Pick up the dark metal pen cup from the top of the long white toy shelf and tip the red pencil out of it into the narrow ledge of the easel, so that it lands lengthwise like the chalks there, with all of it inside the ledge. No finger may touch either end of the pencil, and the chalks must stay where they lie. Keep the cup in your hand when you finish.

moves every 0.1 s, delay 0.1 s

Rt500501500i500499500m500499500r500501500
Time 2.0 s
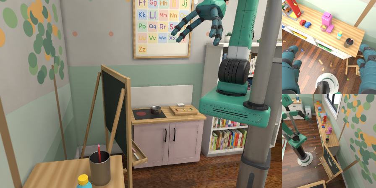C518 R544505406447576463440496580126t518426647i518574647m482574647r482426647e627450485

R497504500t500512500i500488500m500488500r500512500
R493510499501501499500t500510503i500486504m500486504r500514504
R485520497501502498500t500503499i500497499m500497499r500503499
R478530497501502498500t500500499i500499499m500499499r500501499
R472540498502503497500i500501498m500501498r500499498
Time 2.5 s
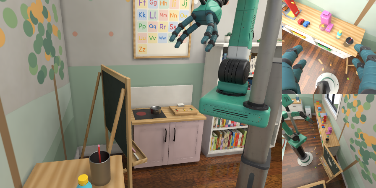C518 R540511405448578465441497581112t518435648i518563648m482563648r482437648e625449482

R468546500502503497500t500502500i500498499m500498499r500502499
R466550501501504497500t500508502i500489502m500489502r500511502
R467552503500504498500t500522502i500469501m500469501r500531501
R468551504499504498500t500507500i500491501m500491501r500509501
R468551506498503499500t500493498i500511498m500511498r500489498
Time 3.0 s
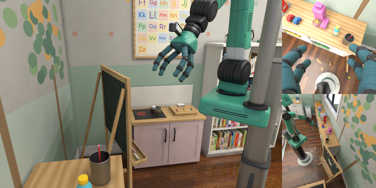C518 R521539406450581470447499585076t518451649i518543649m482543649r482457649e604449463

R469551507498504500500
R469551508497504501500
R470551509497504501500
R470552511497504502500
R470553512498504503500
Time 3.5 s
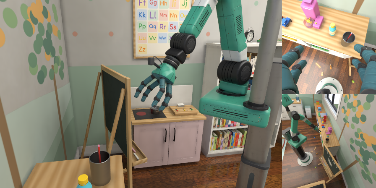C518 R505567410448580469453503588107t518438647i518562647m482562647r482438647e579457451

R471553512498505504500
R473553512497505504500
R474553513497505505500
R475553514498504506500
R476555515498505507500
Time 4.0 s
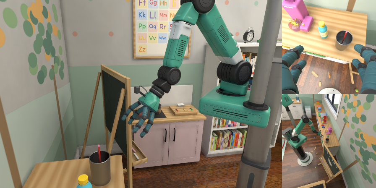C518 R491595417439574471460503592107t518438647i518562647m482562647r482438647e550477444

R477554514498505508500
R479552514498505508500
R482547514498504508500
R485540513499504508500
R490530509499503507500
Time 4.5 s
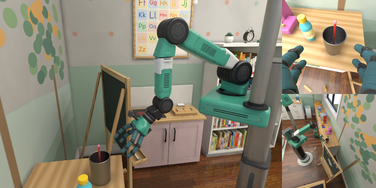C518 R481619424429565474467502594107t518438647i518562647m482562647r482438647e533500443

R493521506499502505500
R496511504500501503500
hold
hold
hold
